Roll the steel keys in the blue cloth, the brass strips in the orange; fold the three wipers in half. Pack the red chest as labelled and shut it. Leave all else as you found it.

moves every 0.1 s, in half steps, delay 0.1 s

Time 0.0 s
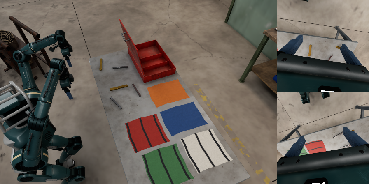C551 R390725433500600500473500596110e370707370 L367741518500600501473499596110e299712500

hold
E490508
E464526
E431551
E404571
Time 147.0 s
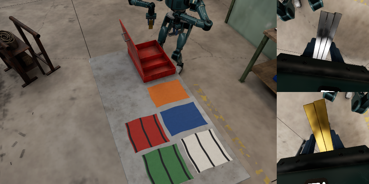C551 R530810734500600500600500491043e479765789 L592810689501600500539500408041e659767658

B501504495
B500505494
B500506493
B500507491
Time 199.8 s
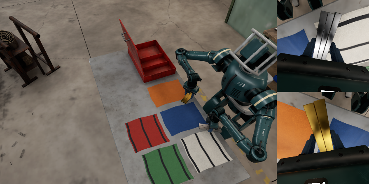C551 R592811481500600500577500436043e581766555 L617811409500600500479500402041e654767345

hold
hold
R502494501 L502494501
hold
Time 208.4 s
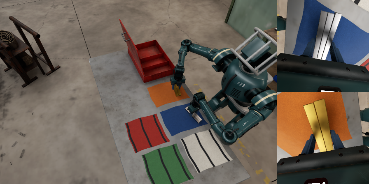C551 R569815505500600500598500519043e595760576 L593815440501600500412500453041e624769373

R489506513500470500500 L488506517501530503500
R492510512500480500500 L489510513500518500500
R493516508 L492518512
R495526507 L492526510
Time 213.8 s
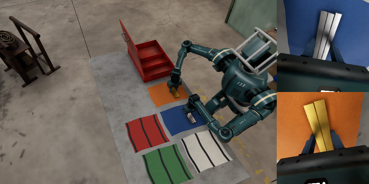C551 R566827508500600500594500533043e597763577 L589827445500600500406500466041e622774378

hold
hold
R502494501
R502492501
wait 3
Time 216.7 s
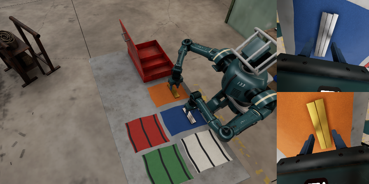C551 R568818506500600500594500533047e596760576 L590818444500600500406500467046e622769377

R544496443500500500496 L529494483500500500497
R556496431 L537496479
R564496421500500500497 L542498477500500500497
R566498417 L547498476
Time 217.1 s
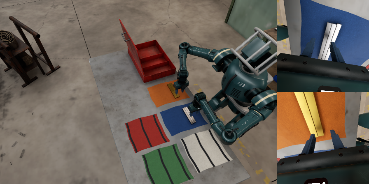C551 R582817489500600500594500533040e588764566 L599817439499600500406499466040e625770371

R566498417500500500497 L547498476501500498497
R564498423 L542498479
R556498433498500499496e471516422 L538498482500500500497
R546500448e479506433 L530500487
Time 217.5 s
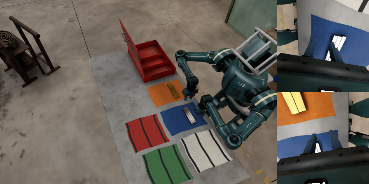C551 R594817474500600500594500533033e579770548 L608817435500600500406500467034e631770364

R535502462e486508450 L524502494
R523508476 L516508497
R515516486 L511516500
R511526493 L508526503
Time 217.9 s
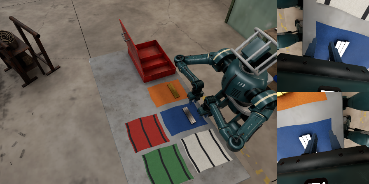C551 R600818468500600500594500533033e577772540 L611818434500600500406500467034e632771363

R508532494500500500500 L506532502
R503522497 L502520501
L500506500
hold
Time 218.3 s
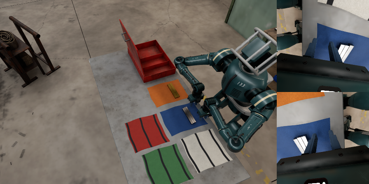C551 R601823468500600500594500533033e578774539 L612823435500600500406500467034e633774363

hold
hold
L500500500
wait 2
R500506500 L498508499
R500514500 L496516499
R500518500 L496518499
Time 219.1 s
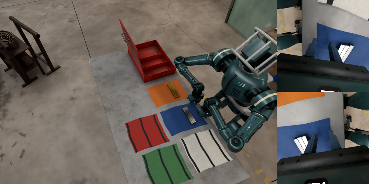C551 R600824468500600500594500533033e578775540 L612825435500600500406500467034e634774363

R500514500 L496514499
R500510500 L498510499
R500508500 L500508500
R500506500 L502506501
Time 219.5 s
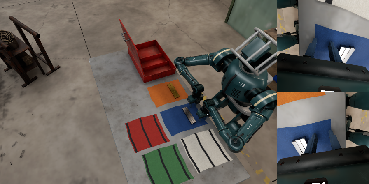C551 R600827467500600500594500533033e579776540 L611827434500600500406500467034e634776363

R500504500 L500504500
hold
hold
R498504499500500500495 L500504500500500500494
R496504499500500500490 L498504499500500500490
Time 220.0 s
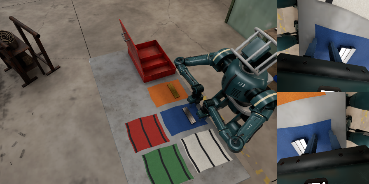C551 R600827467500600500594500533033e579776540 L611827434500600500406500467034e634776363

R496504499500500500490 L496504499500500500490
R496504499500500500497 L494504498500500500496
R496504501
R496504501500500500497 L496504499500500500493
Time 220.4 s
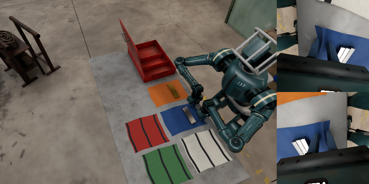C551 R600827467500600500594500533021e579776540 L611827434500600500406500467022e634776363

R494504498 L494504498
R494504498500500500495 L495504496500500500497
R494504498 L495504496
R496504499500500500497 L496504499500500500496
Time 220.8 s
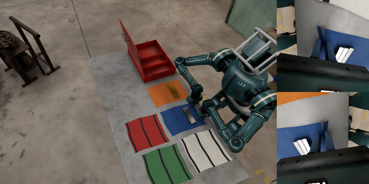C551 R599827467500600500594500533013e579776540 L610827434500600500406500467014e634775363

R494504498 L496504499
R494504498500500500497 L494504498498500499497
hold
R496504499502500501497 L496504499500500500497
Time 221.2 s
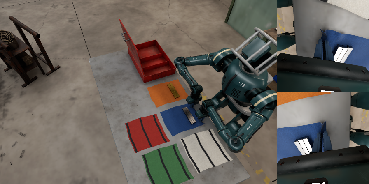C551 R598827467500600500594500533002e579776540 L609827434500600499406500467002e634775363

R494504498 L497504497
L495504496
R496504501 L494504498
R494504500
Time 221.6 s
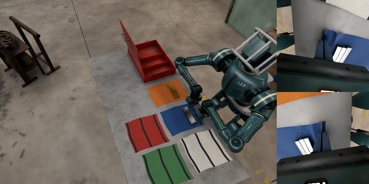C551 R597827466500600500594500533002e578775539 L608827433500600500406500467002e634775363

L496504499
hold
hold
hold
R498496499 L501494498
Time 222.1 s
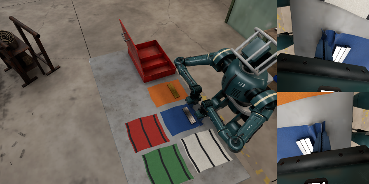C551 R597827466500600500594500533002e578775539 L608827433500600500406500467002e634775363

R496486499 L499484497
R492480497 L496478499
R492478497 L494478498501500498500
R489478496502500494500 L492478497502500494500
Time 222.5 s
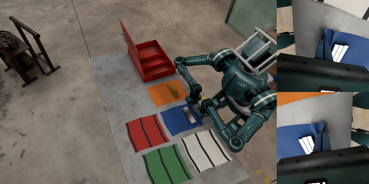C551 R595822466501600501594499533002e578774539 L607822433501600500406501467002e633773363

R487480495504500489500 L489478496503500491500
R487482495505500487500 L487482495505500487500
R485484495505500487500 L485484495505500487500
R485488495505500487500 L483488494505500487500
